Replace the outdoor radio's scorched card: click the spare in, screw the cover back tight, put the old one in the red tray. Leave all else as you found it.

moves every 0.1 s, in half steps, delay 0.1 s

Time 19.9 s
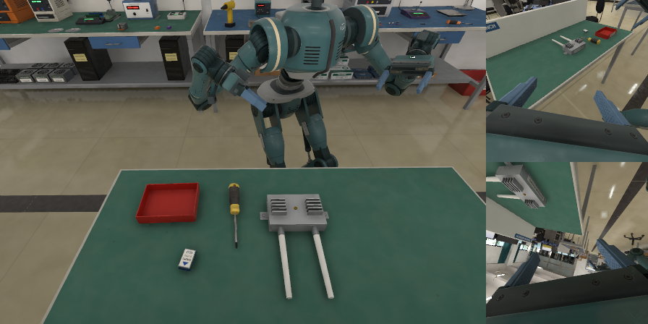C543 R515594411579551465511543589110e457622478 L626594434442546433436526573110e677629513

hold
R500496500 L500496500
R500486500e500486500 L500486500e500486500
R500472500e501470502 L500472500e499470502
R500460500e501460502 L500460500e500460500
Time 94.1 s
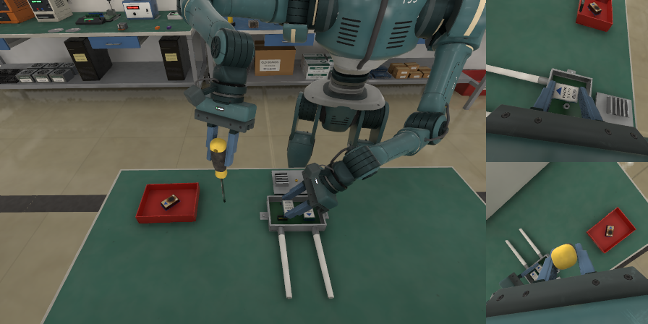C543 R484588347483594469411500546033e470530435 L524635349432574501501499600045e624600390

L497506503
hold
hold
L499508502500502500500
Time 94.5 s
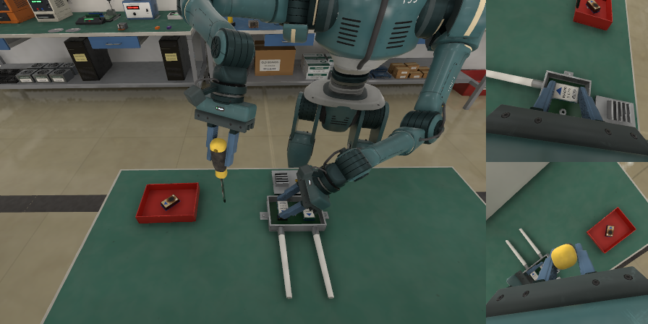C543 R484588347483594469411500546033e470530435 L523636350432574501501499600045e623600390

L499516502
L499514502
L499510502
L500508500
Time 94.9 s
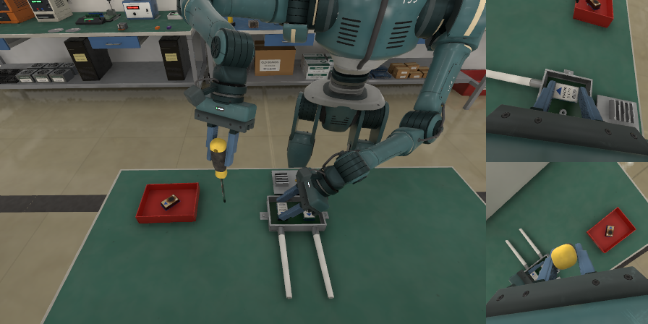C543 R484588347483594469411500546033e470530435 L522639351432574502502500600045e623600391

L500508500
L500512500
L500518500
L500526500
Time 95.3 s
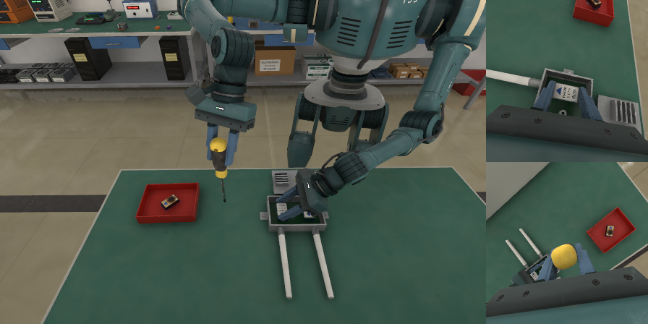C543 R484588347483593469411500546033e470530435 L522640351432573501502500600045e623601391

L502532499
L502536499
L500542500
hold
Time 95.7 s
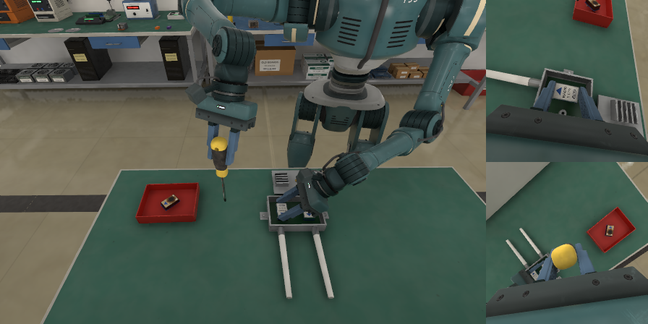C543 R484588347483593468411500546033e470530435 L522640351430572501502501600045e623601392

hold
L499538498502500493500
hold
L498536499
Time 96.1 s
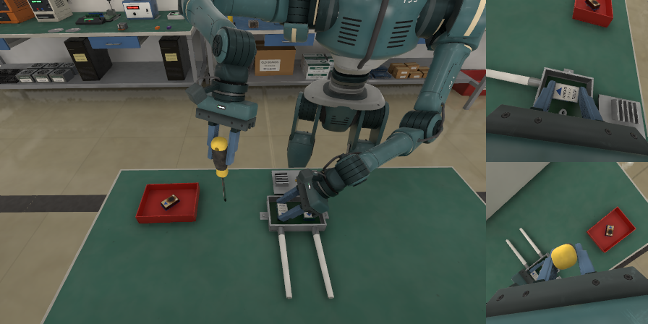C543 R484588347483593468411500546033e470530435 L523640351430571501502501600045e624601392

L498524499
L498512499
L498498501
L498492501
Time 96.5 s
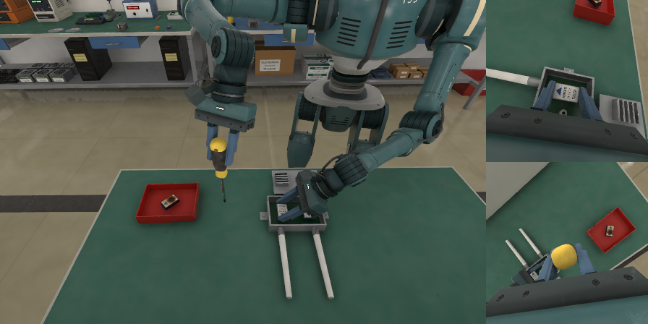C543 R484588347483594469411500546033e470530435 L522641351432574502502500600045e623601391

L498492501
hold
L500498500
hold
